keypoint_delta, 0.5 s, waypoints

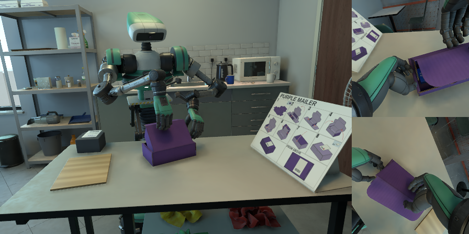R -72 296 1021, -24 88 42, 42 48 -77, 35, tips 15 22 124, 21 72 125, 4 72 125, -13 72 121, -27 73 109. L 41 380 1086, -40 90 -20, -50 -2 87, 28, tips 16 -27 124, 21 -70 125, 4 -70 125, -12 -70 121, -27 -72 109. Base. Camera 456, -1 25 97, 100 5 0

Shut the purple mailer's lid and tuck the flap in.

R501502498501501496497497503t500500500i500498500m500500500r500500500l500499500 L497518502503501501498503509t499499500i500502500m500501500r500500500l500500500 B500500500
